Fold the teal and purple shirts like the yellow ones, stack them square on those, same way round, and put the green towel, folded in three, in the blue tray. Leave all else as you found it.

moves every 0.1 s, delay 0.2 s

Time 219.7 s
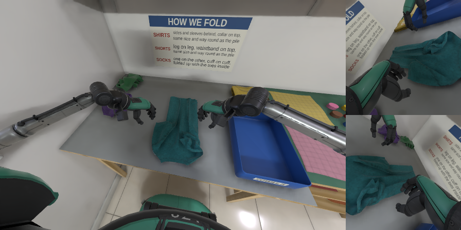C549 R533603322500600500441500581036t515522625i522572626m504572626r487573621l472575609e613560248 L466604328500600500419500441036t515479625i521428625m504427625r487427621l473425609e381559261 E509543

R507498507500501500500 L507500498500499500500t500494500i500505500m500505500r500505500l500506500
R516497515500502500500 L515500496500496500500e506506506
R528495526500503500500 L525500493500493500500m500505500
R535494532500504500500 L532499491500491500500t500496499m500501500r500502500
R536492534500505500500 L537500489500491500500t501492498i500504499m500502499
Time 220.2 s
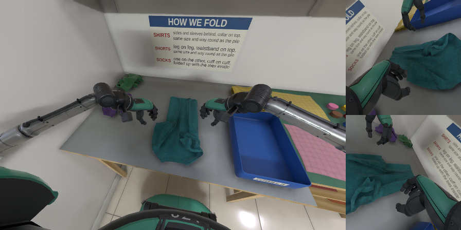C549 R539602328500600500443500582036t515522625i522572626m504572626r487573621l472575609e613559248 L471604327500600500422500437026t515473625i521432625m504432625r487432621l473431609e384562263 E509543

R530491530500505500500 L539499489500491500500t500498500i500501500m500501500
R521491523 L540502488500491500500t500496500i500502500
R514490517 L542504488501492500500t499504501i500499501
R509489512 L543509487501492500500
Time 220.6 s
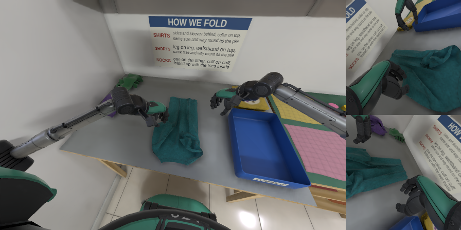C549 R551599340500600500448500585036t515522625i522572626m504572626r487573621l472575609e613557250 L486605322500600500431500428020t515469624i521434625m504434625r487433621l473431609e394572269 E509543

R507489509 L544514487500493500500i500499500
R506488508 L545517487500493500500t500502500
R506488508 L545517488500493500500
R505490507 L537514490500494500500
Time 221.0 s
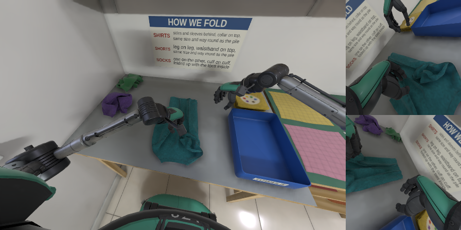C549 R555595344500600500448500585036t515522625i522572626m504572626r487573621l472575609e612555253 L504610317500600500439500421023t515472624i521434625m504434625r487433621l473431609e410583274 E509543

R504493505 L527510492500496500500
L514505496
L505501498501499499500
hold
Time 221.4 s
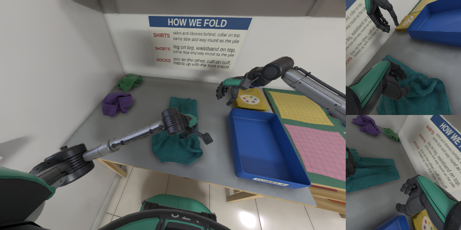C549 R556592346500600500448500585036t515522625i522572626m504572626r487573621l472575609e611555254 L516615314499600500444499417024t515473624i521434625m504434625r487433621l473431609e422588275 E509543

hold
L500500500
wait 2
R500500500
hold
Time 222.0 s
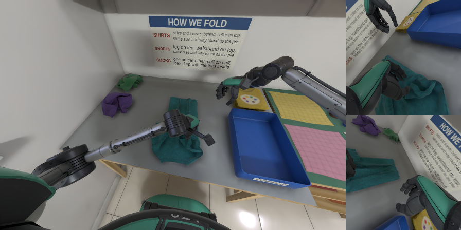C549 R556592347500600500448500585036t515522625i522572626m504572626r487573621l472575609e611555254 L516614314500600500444501417024t515473624i521434625m504434625r487433621l473431609e422588275 E509543

hold
L500502500
L500505500
L500509500
L500512499
L500513499
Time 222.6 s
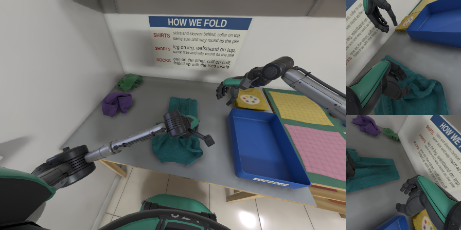C549 R556592347500600500448500585036t515522625i522572626m504572626r487573621l472575609e611555254 L516616314500600500444501417024t515473624i521434625m504434625r487433621l473431609e422589274 E509543

L500514499
L500513500
L500513500
L500510500
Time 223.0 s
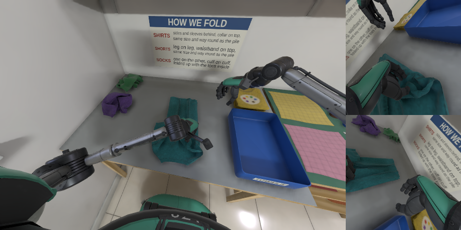C549 R556592347500600500448500585036t515522625i522572626m504572626r487573621l472575609e611555254 L516622314500600500444500417024t515473624i521434625m504434625r487433621l473431609e421590272 E509543

L500508499
hold
hold
hold
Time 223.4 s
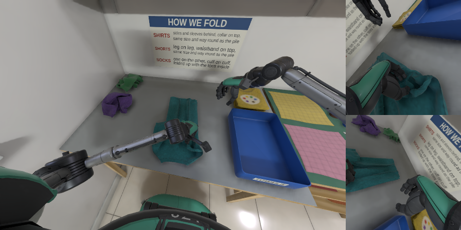C549 R556592347500600500448500585036t515522625i522572626m504572626r487573621l472575609e611555254 L516625314500600500444500417024t515472624i521434625m504434625r487433621l473431609e421590271 E509543

Lt500498500i500502500m500503500r500502500l500503500
Lt500496500i500505500m500505500r500504500l500505500
Lt500496500r500504500
Lt500496500i500505500m500505500r500504500l500504500
Lt500496500i500505500m500505500r500504500l500504500
Lt500496500i500505500m500505500r500505500l500504500
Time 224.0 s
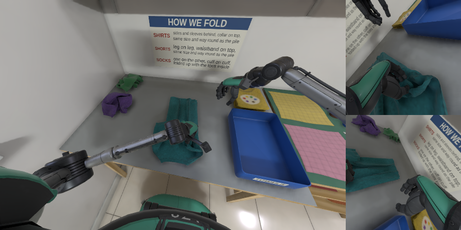C549 R556592347500600500448500585036t515522625i522572626m504572626r487573621l472575609e611555254 L516625314500600500444501417016t515469624i521438625m504438625r487437621l473436609e421590271 E509543

Lt500496500i500505500m500505500r500505500l500504500
L500500500t500496500i500506500m500505500r500505500l500504500
Lt500496500i500506500m500505500r500505500l500504500
Lt500496500i500506500m500505500r500505500l500504500
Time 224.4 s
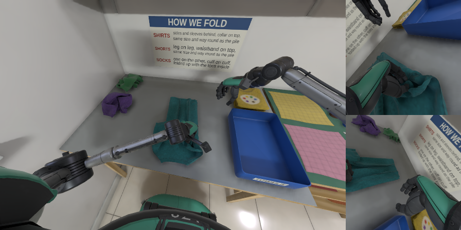C549 R556592347500600500448500585036t515522625i522572626m504572626r487573621l472575609e611555254 L516625314500600500444501417006t515465624i521443626m504444626r487442621l473441609e421590271 E509543

Lt500495500i500507499m500506500r500505500l500504500
Lt500494500m500506500r500505500l500504500
Lt500493499i500506498r500505500l500504500
Lt501490497i499506498m500503498l500505500
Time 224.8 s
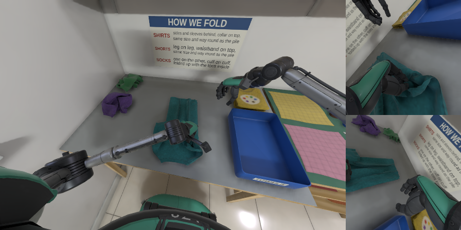C549 R556592347500600500448500585036t515522625i522572626m504572626r487573621l472575609e611555254 L516625314500600500444501417000t515463625i521448626m504450626r487448622l473446609e421590271 E509543

Lt502477491i498513495m501506496
Lt504465484i497519491m501510494
Lt505463482i498521490
hold
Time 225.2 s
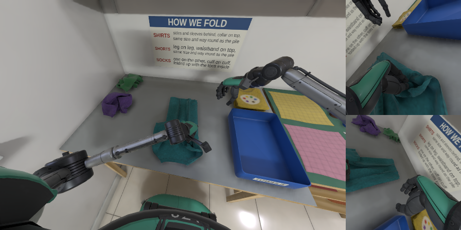C549 R556592347500600500448500585036t515522625i522572626m504572626r487573621l472575609e611555254 L516625314500600500444501417000t514463625i520450626m504451626r487453622l472451609e421590271 E509543

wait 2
L499496500500501500500
L497493500500502500500
L495489501500504500500e493493507
L494488500500505501500
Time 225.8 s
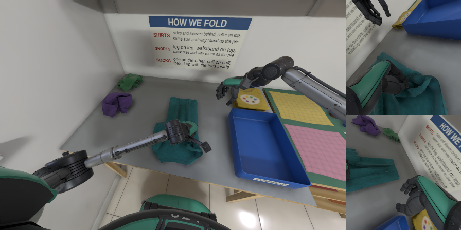C549 R556592347500600500448500585036t515522625i522572626m504572626r487573621l472575609e611555254 L516624314500600500443501418000t514461625i521449626m504451626r487453622l473451609e420590272 E509543

L492488500500507501500
L489491500500508500500
L485494501500508500500
L484495501500508500500
